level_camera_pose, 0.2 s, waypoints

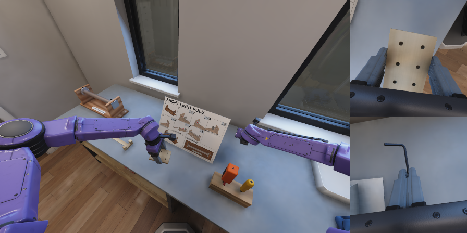R 393 613 443, 26 81 52, 90 0 -44, 3. L -71 593 319, 19 98 -5, -22 -1 -97, 68. Base. Head 0 45. Camera 759, 0 71 71, 100 0 0
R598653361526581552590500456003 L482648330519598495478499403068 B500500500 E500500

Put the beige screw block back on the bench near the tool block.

R600668365527581552589500454000 L489656327518598490452500412058
